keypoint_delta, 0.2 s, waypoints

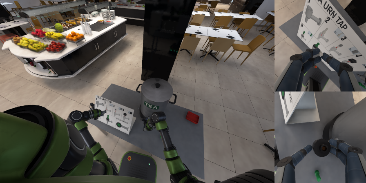R 79 820 293, -15 89 43, 47 -31 82, 45, tips 0 -31 144, 12 32 147, -12 30 147. L -298 712 334, 2 90 43, 94 -16 30, 0, tips 0 10 145, 12 -9 147, -12 -4 145. Base. Camera 991, 0 78 63, 100 0 0

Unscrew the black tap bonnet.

R475500498524502522572499490t500500500i500501500m500501500 L500500500500500500500500500t500496499i500508497m500500500 B500500500
